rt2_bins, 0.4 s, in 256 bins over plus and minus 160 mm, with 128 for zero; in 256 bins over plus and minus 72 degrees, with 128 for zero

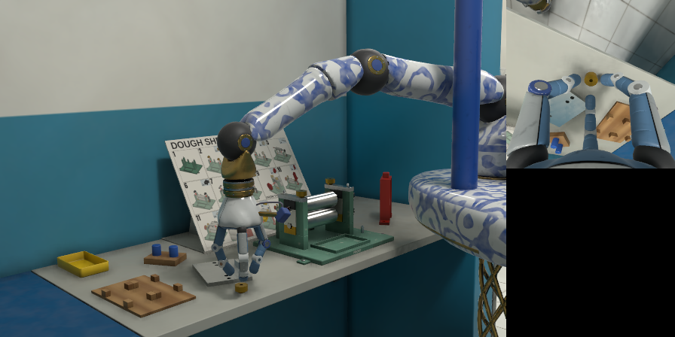R -61 616 46, 0 -1 -100, -42 91 -1, 35, tips 0 -25 146, 22 13 147, -23 13 147. Base. Camera -1122 774 407, 97 -17 -15, -18 -98 -3

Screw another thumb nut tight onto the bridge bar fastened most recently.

0 129 132 105 128 128 128 191 128 128 128 128 128 128 128 128 128 128 128 128
